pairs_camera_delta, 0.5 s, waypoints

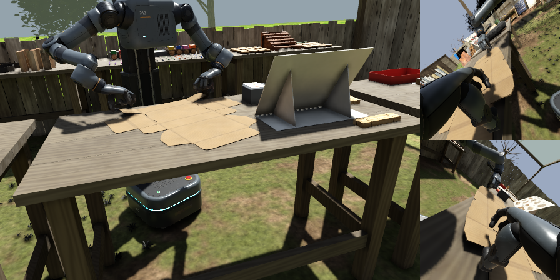R -379 -141 1298, 26 85 46, 90 -39 20, 30, tips 18 15 108, 27 78 110, 6 44 75, -13 40 67. L -31 -245 1501, -13 96 23, 71 -7 70, 30, tips 18 -15 108, 27 -78 110, 6 -44 75, -13 -40 67. Base. Camera 1249, -4 -92 -39

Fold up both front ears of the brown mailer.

R: position x=+27 y=+3 z=+19 rotation rx=+0.6 ry=+0.7 rz=-1.8 grip=+1 thumb thumb_x=+0 thumb_y=+0 thumb_z=+0 index index_x=+0 index_y=+0 index_z=+0 middle middle_x=+0 middle_y=+0 middle_z=+0 ring ring_x=+0 ring_y=+0 ring_z=+0 | L: position x=-25 y=+18 z=-12 rotation rx=-1.5 ry=-0.5 rz=+1.3 grip=+1 thumb thumb_x=+0 thumb_y=+0 thumb_z=+0 index index_x=+1 index_y=+0 index_z=+0 middle middle_x=+0 middle_y=+0 middle_z=+0 ring ring_x=+0 ring_y=+0 ring_z=+0 | base forward=+0 left=+0 turn_left=+0.0
